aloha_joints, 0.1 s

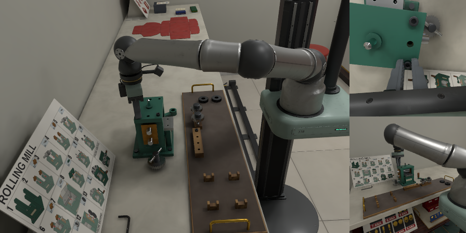R joints 40 67 -82 80 66 87 141, 149 -589 184, 0 0 -100, 98 20 0, 12. Torso joints 513. Base. Camera 973 -439 718, -83 -3 -56, 1 100 -7
[0.697, 1.161, -1.437, 1.394, 1.146, 1.523, 2.455, 0.11, 0.513, 0.000, 0.000, 0.000]

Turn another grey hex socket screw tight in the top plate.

[0.698, 1.163, -1.439, 1.393, 1.149, 1.526, 2.502, 0.00, 0.513, 0.000, 0.000, 0.000]
